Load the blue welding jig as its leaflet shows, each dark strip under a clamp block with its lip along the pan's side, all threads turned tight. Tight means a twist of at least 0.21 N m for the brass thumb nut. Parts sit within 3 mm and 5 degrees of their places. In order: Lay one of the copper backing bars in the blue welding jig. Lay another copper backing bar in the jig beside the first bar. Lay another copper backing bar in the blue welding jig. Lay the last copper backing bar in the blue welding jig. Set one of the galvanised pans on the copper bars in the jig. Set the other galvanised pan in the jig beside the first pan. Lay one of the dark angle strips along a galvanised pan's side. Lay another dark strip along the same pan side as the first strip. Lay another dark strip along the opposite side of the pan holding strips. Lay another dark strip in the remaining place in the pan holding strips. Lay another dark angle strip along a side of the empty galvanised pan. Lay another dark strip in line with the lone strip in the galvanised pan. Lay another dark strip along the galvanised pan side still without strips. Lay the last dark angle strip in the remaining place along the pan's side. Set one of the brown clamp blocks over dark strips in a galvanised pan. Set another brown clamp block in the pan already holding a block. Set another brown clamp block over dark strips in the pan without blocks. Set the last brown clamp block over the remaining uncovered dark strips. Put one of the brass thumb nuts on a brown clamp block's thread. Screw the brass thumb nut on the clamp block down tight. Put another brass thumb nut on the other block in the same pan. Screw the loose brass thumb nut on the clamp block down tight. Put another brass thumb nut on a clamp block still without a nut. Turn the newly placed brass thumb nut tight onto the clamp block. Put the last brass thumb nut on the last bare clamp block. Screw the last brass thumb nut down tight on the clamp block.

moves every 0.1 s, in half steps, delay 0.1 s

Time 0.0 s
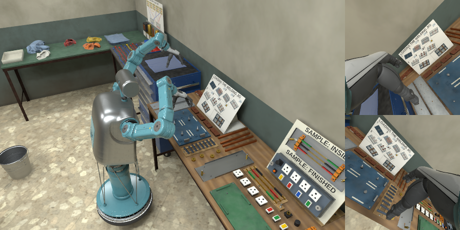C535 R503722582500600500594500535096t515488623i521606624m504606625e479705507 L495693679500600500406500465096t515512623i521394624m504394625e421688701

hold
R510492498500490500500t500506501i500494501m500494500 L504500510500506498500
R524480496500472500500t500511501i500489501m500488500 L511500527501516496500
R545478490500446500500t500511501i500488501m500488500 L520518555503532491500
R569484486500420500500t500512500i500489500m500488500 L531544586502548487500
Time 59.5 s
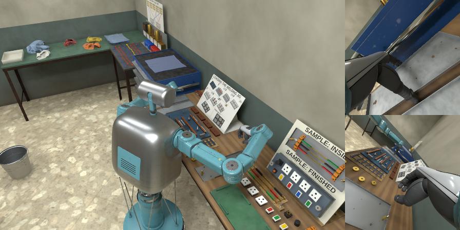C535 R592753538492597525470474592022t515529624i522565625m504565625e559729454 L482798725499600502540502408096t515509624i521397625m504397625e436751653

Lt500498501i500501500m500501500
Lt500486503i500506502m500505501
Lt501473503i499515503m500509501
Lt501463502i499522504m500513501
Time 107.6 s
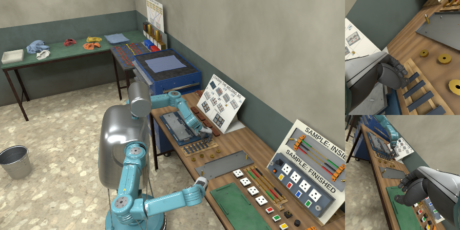C535 R523753444512597523542474587022t515529624i522565625m504565625e441729406 L545791579500600500408500461010t515465624i521441625m505441625e492740636

L500516500
L500518500
L500514500
L500508500
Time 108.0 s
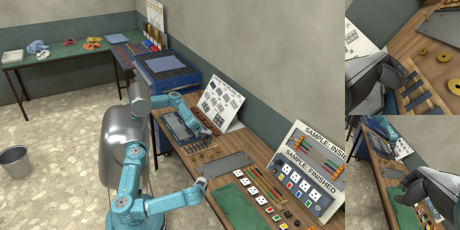C535 R523753444512597523542474587022t515529624i522565625m504565625e441729406 L545794578500600500408500460009t515465624i521441625m505441625e492742636

hold
Lt500501501
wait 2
Lt500496500i500505500m500505500
Lt500495500
Lt500495500i500506500m500505500
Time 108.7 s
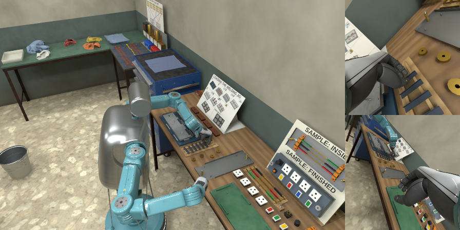C535 R523753444512597523542474587022t515529624i522565625m504565625e441729406 L545794578500600500408500460006t515464625i521443626m505443625e492742636

Lt500495500i500506500m500505500
Li500504500m500501500
Lt500495498i500504498m500501499
Lt501490496i499507496m500503497
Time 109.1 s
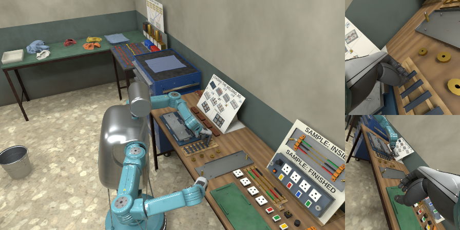C535 R523753444512597523542474587022t515529624i522565625m504565625e441729406 L545794578500600500408500460000t515461625i521447626m505446626e492742636

Lt501487494i499507496m500504497
L498490500500502500500m500503498
L498468500500504500500t502486495i499508497m500504499
L487448506502526498500
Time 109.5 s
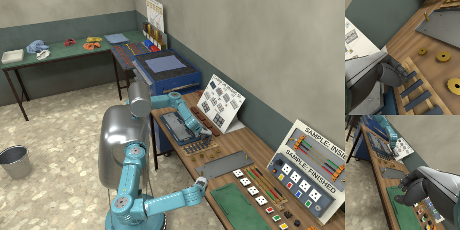C535 R523753444512597523542474587022t515529624i522565625m504565625e441729406 L544792578500600500408500461000t514460624i521448625m504447624e492740637

L468444516501562496500e460464572
L452454526499590496500e430468601
L444472530499602496500e413482606
L444486528497602494500e408492591
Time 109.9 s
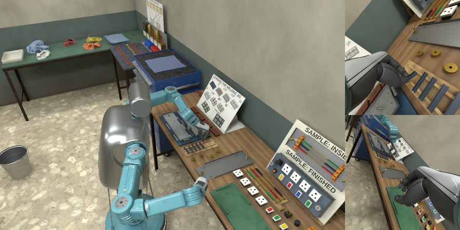C535 R523753445512597523542474587022t515529624i522565625m504565625e441729406 L537782582502600500400502508000t514461624i521449625m504447625e479735654

L449494525497596496500e419488571
L453494524497590496500e430486553
L455494524495586497500e445494536
L457496524493584497500e458504525
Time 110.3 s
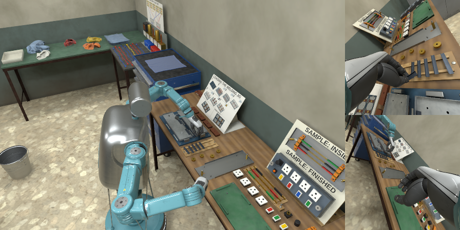C535 R523753444512597523542474587022t515529624i522565625m504565625e441729406 L527781587505600497428505569000t514461624i521449625m504447625e465733666

L459498523494584499500e476508514
L459500523494586499500e491510506
L455500524494590501500
L452504526494598501500
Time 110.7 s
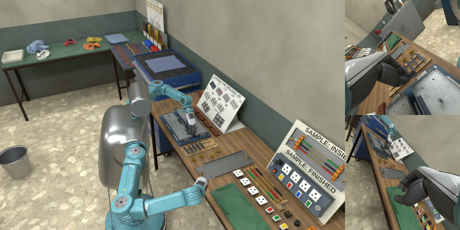C535 R523753444512597523542474587022t515529624i522565625m504565625e441729406 L517780592503600491481509598000t514461624i521449625m504447625e462735667

L450506527494604503500
L448510527495608505500e546514470
L447512525495608505500e549508465
L447512525495604505500e549508463
